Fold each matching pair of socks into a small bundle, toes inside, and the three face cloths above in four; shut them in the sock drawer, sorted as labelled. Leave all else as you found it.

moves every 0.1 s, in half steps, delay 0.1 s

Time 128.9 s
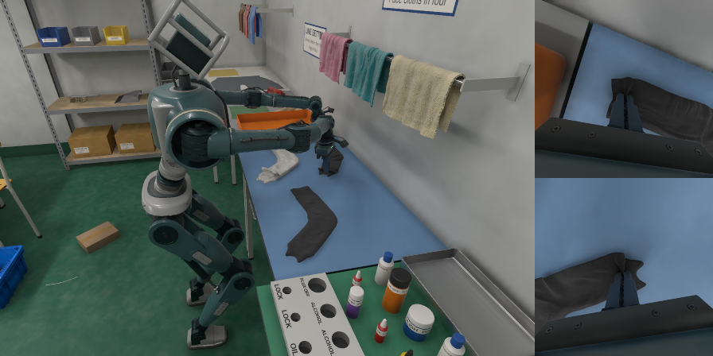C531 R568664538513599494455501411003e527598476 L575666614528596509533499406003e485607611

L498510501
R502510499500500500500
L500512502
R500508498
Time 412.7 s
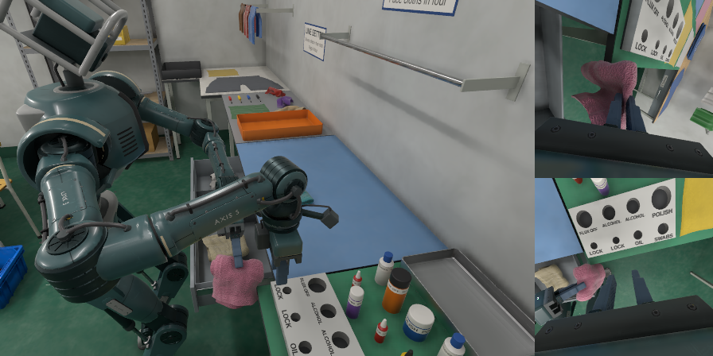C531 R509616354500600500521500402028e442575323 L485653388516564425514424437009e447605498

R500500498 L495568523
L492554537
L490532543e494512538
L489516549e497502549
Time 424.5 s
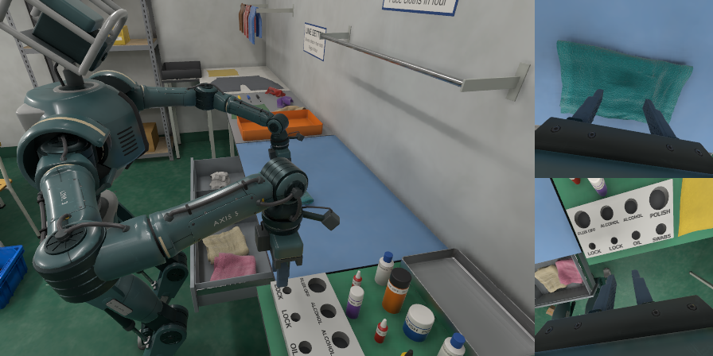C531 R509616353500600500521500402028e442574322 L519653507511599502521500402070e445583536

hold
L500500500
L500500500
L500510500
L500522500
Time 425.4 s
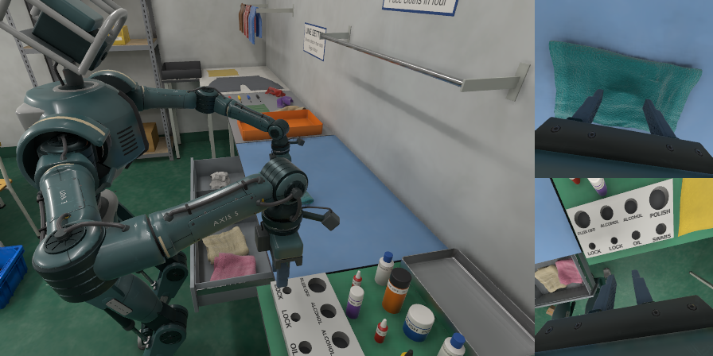C531 R509616353500600500521500402028e442574322 L519659508512599503521500402070e445586533

L500516500500498500500
hold
hold
hold
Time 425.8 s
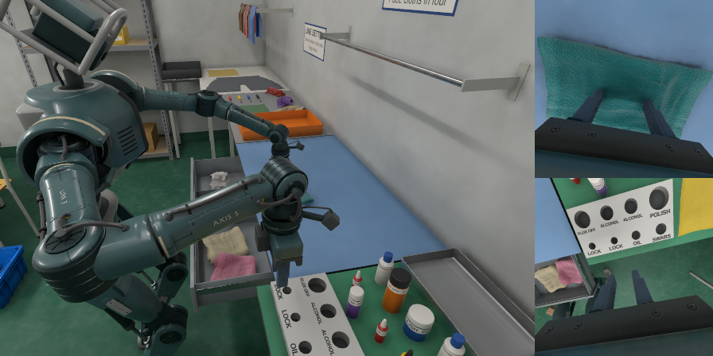C531 R509616353500600500521500402028e442574322 L519663507512599503522500402070e445588532

L500502500
L500504500
L500506500
L502506500
L502508500
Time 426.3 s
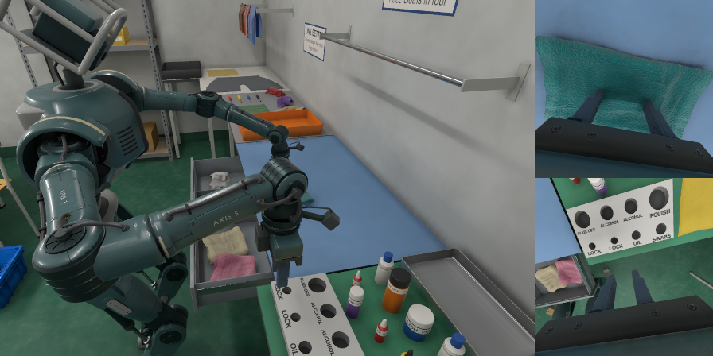C531 R509616353500600500521500402028e442574322 L519664508512599503522500402070e445588532

L502508500
hold
hold
L500504500500500500496
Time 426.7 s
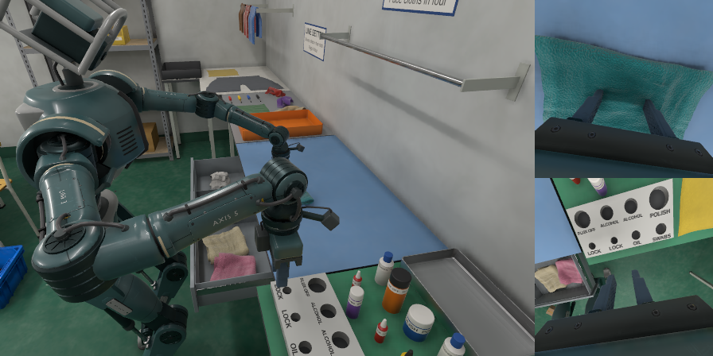C531 R509616353500600500521500402028e442574322 L520665508512599503522500402070e446589531

L500506500
L500506500500500500496
L500506500500502502496
L500508500500502502496
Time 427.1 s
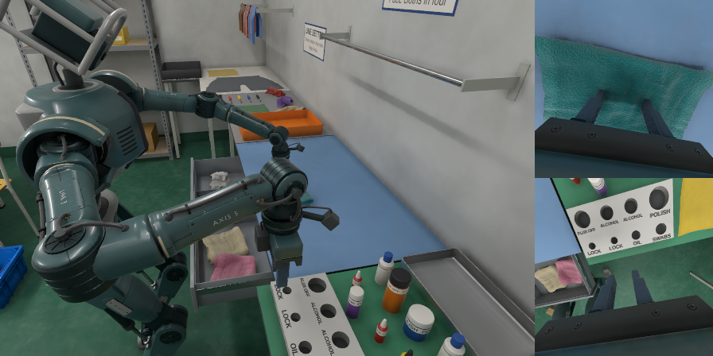C531 R509616353500600500521500402028e442574322 L520665508512599503522500402062e446589531

L500508500500500500496
L500508500500500500496
L498508500500500500496
L498508500500500500496
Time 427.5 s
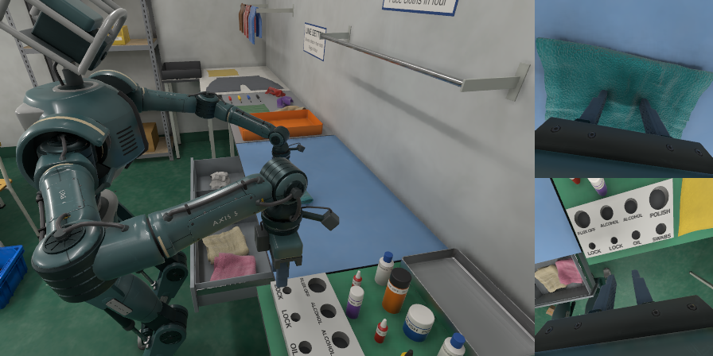C531 R509616353500600500521500402028e442574322 L520665508512599503521500402055e446589531

L498508502500500500496
L498508502500500502496
L498508500500500502496
L498510500500500500496
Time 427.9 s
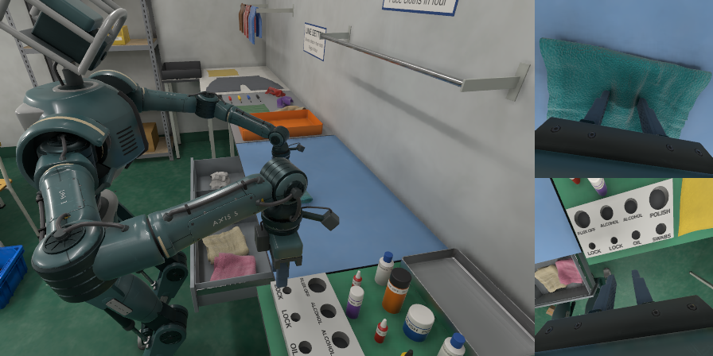C531 R509616353500600500521500402028e442574322 L520665508512599502522500402047e446589531

L498508500500500500496
L498508500500500502496
L498510500500500502496
L498510500500500500496
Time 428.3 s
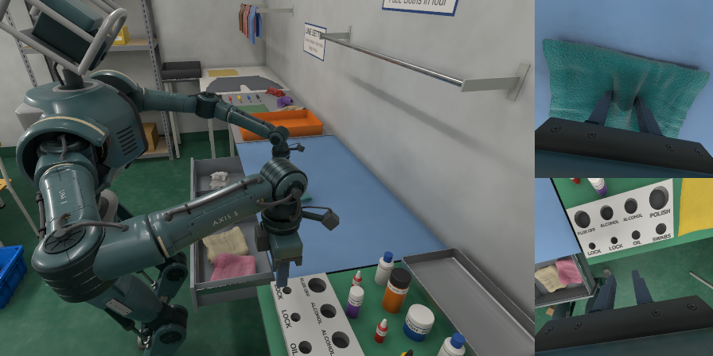C531 R509616353500600500521500402028e442574322 L520665508512599502522500402040e446589531

L498508500500500500496
L498508502500500502496
L500510502500500502496
L498510500502500500496
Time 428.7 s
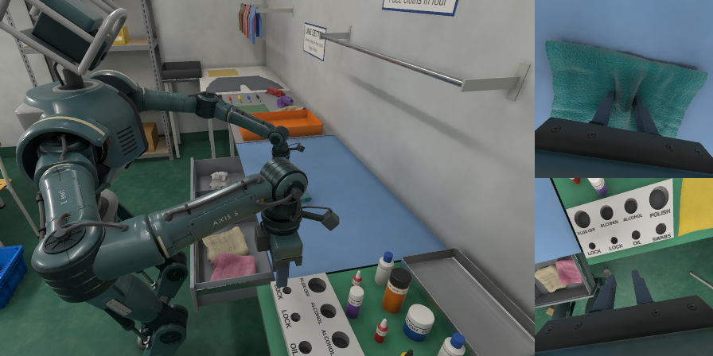C531 R509616353500600500521500402028e442574322 L520665508512599502522500402032e446589531

L498508500502500500496
L498508500500500500496
L498508500500500502496
L498510500500500502496
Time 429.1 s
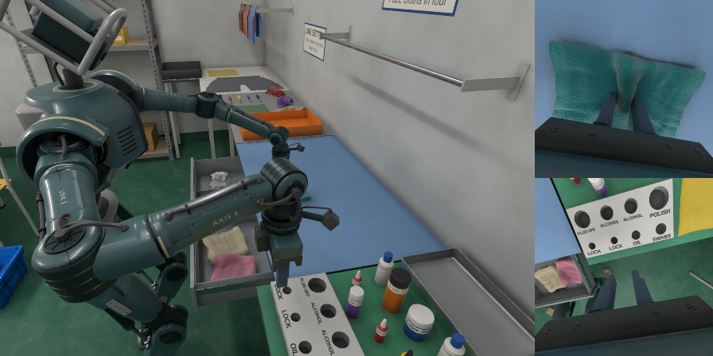C531 R509616353500600500521500402028e442574322 L520665508512599503522500402025e446589531

L498510500500502500496
L498508502500502500496
L498508502500500502496
L500510502500500502496
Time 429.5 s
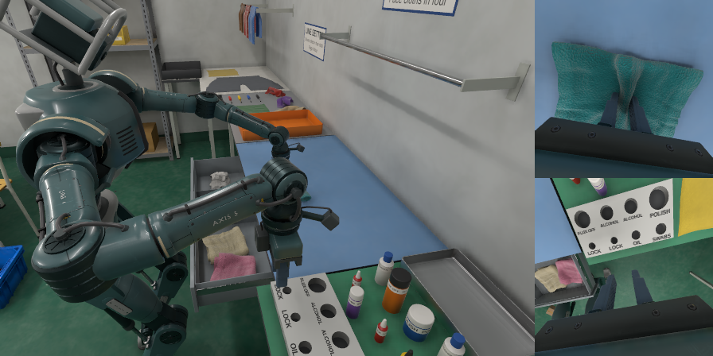C531 R509616353500600500521500402028e442574322 L520665508512599503521500402018e446589531

L500510500500500500496
L498508500
L498508500500500500496
hold
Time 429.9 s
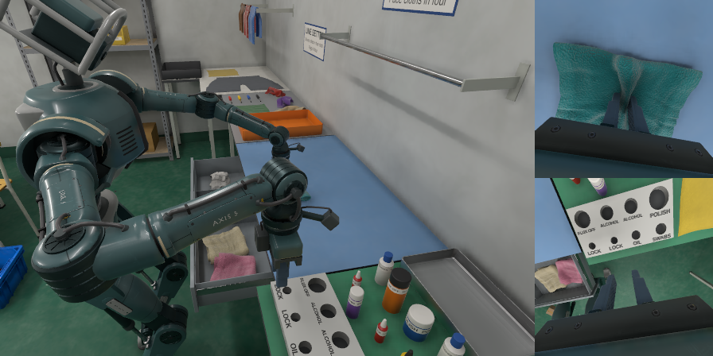C531 R509616353500600500521500402028e442574322 L520665508512599502522500402013e446589531

L498510500500500502496
hold
L498508502
hold
L500510500502500500497
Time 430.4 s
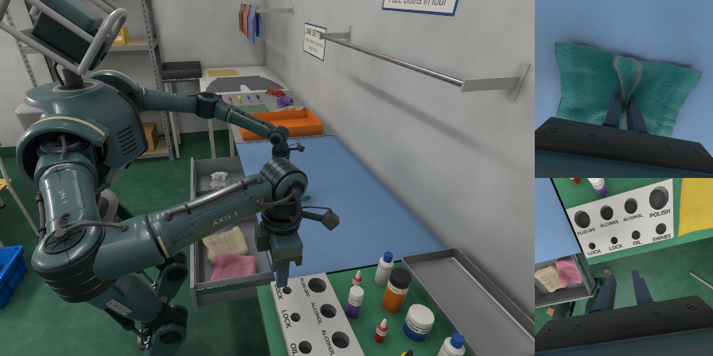C531 R509616353500600500521500402028e442574322 L520665508512599502522499402012e446590531

hold
L498508500
hold
hold
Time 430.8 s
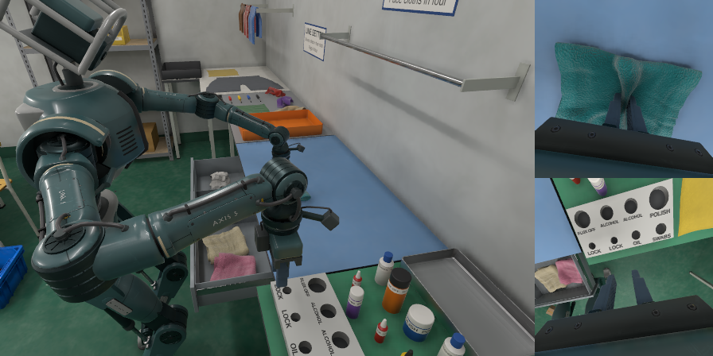C531 R509616353500600500521500402028e442574322 L520665508512599503522500402012e446589531

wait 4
L500496500
L498488502500500502500
L498478502500500502497
L500466500500500502500
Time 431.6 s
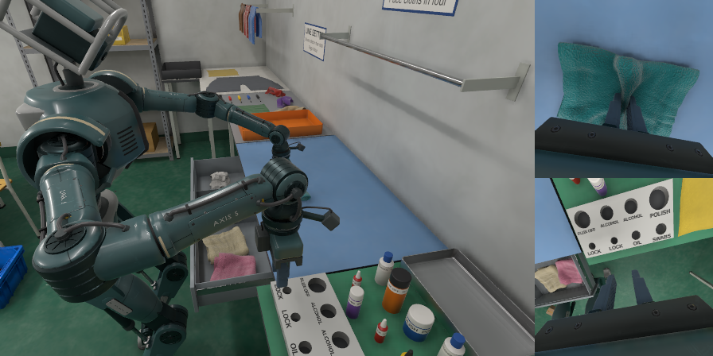C531 R509616353500600500521500402028e442574322 L520664508511599503522500402011e446589531

L500456500500500502500
L500452500
L498452500500500502500
L498452500499500504500
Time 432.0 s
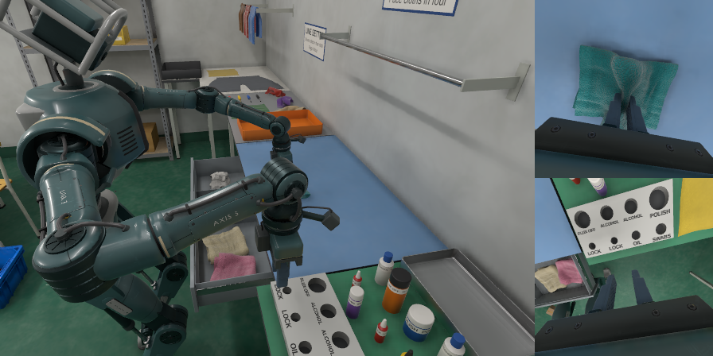C531 R509616353500600500521500402028e442574322 L520654508510599502522500402011e445585533

L496452499
L496454499497500503500
L493456496495500505500
L491456494493500505500e498474508
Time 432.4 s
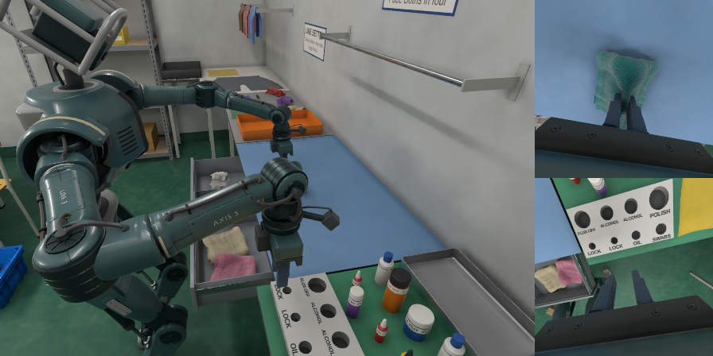C531 R509616353500600500521500402028e442574322 L519644507507600500522499402011e445580535

L484456490492500506500
L478458487492500506500
L477466485490500506500
L479468483493500505500
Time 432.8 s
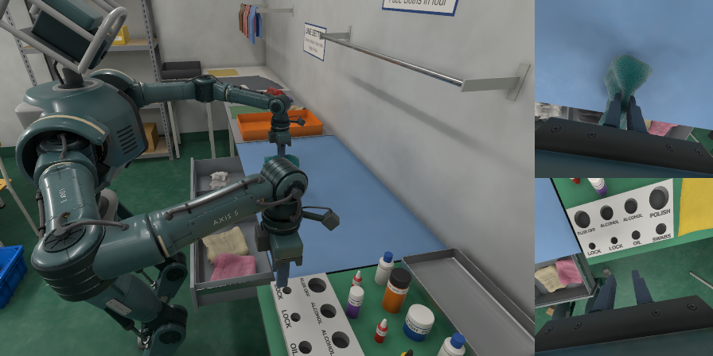C531 R509616353500600500521500402028e442574322 L515636505504600496521495402011e445576537

L483474486493500503500
L486482489495500503500
L493492496
hold
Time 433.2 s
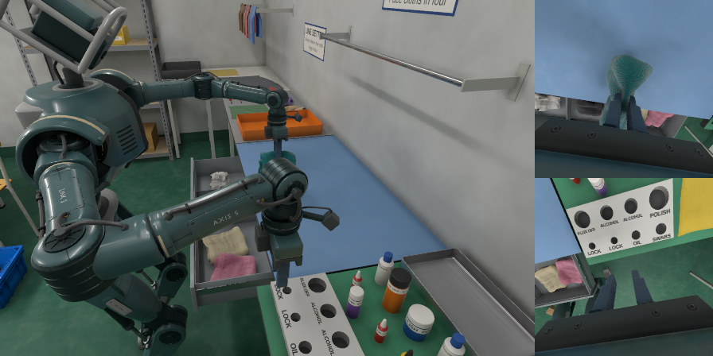C531 R509616353500600500521500402028e442574322 L512631503502600492522492403011e443574539

hold
hold
hold
hold
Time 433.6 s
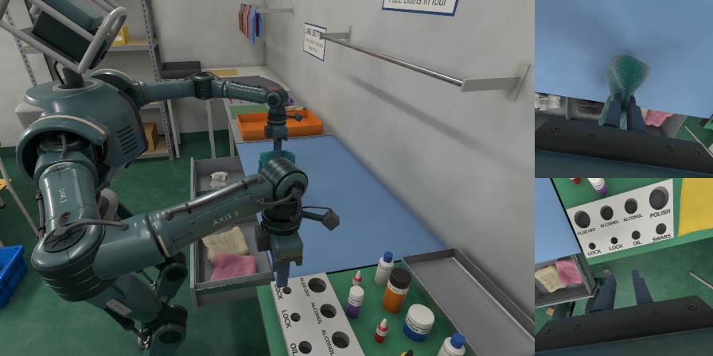C531 R509616353500600500521500402028e442574322 L512631503501600492522492403011e443574539

hold
hold
hold
hold
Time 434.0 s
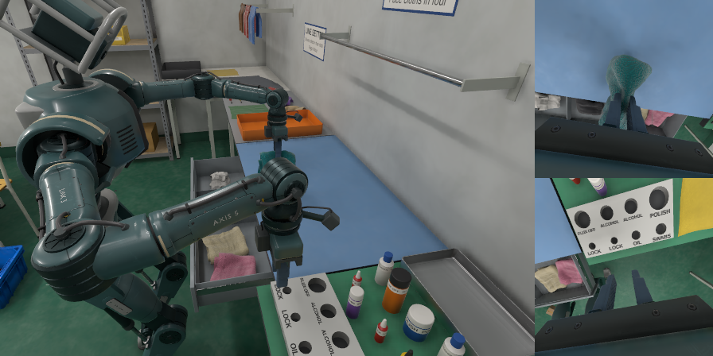C531 R509616353500600500521500402028e442574322 L512631503501600492522492403011e443574539

hold
hold
hold
hold
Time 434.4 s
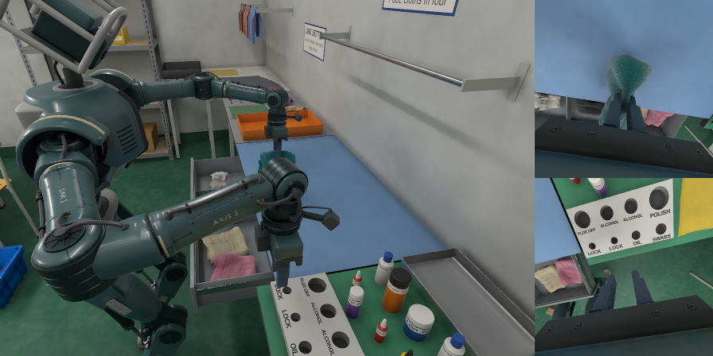C531 R509616353500600500521500402028e442574322 L512631503501600492522492403011e443574539

hold
hold
hold
hold
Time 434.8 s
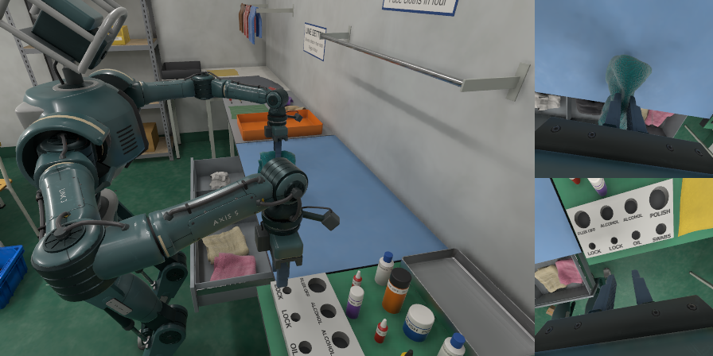C531 R509616353500600500521500402028e442574322 L512631503501600492522492403011e443574539

hold
hold
L498500498498500500500
L490500490496500499500
L480500481494500499500
